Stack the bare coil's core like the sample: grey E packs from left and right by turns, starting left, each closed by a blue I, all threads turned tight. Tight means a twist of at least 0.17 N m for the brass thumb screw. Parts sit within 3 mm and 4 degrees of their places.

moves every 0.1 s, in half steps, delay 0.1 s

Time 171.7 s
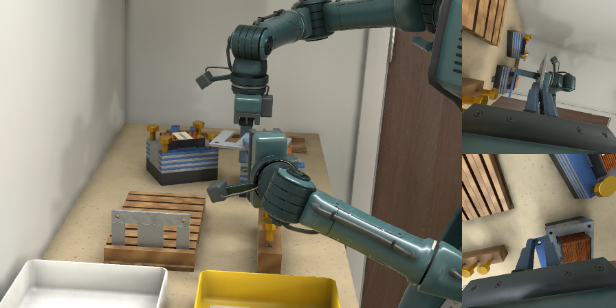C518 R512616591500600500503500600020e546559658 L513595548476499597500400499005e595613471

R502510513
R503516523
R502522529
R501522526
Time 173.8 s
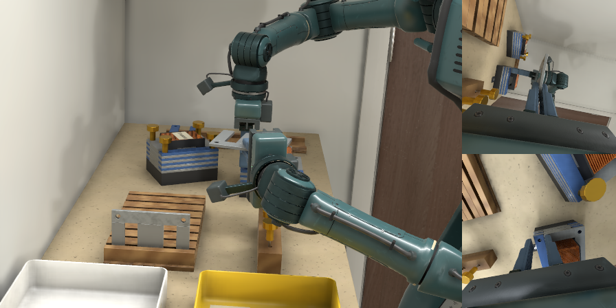C518 R512620598500600499503501600025e550560663 L513595548476499597500400499005e595613471

R497434498500496500500
R496428491500492500500
R497430473500480500500
R499440453500464500500
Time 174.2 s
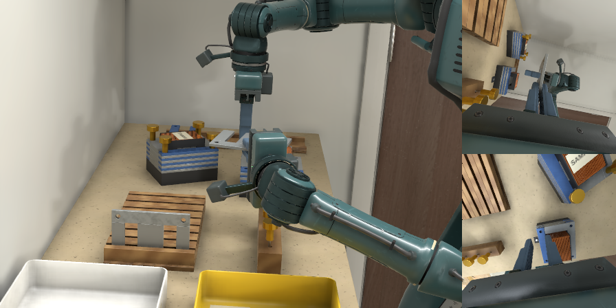C518 R512606597500600499498501600025e549556663 L513595548476499597500400499005e595613471

R501450429500444500500e451482449
R503460410501428498526
R505466395503416499500
R506470391502414501500 L501500498
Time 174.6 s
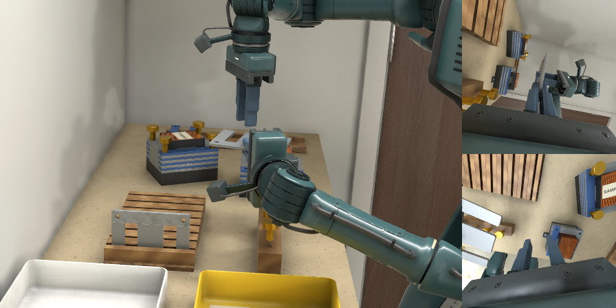C518 R512595580500600500454500589034e539552652 L513595548476499597500400499005e595613471

R506472396500416500500
R505476402500420500500
R505488418500434500500
R503496437500448500500
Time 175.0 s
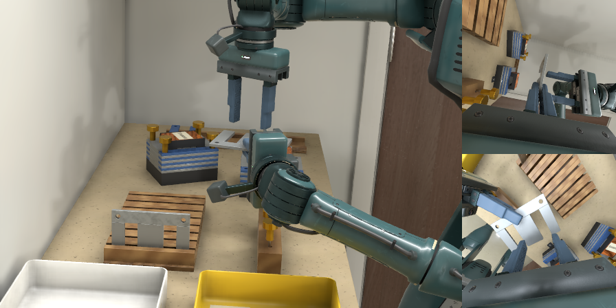C518 R513590558500600501412500547051e528550632 L513595548476499597500400499005e595613471

R502502464498470499500
R501506482498486499500
hold
R501502498500498500500
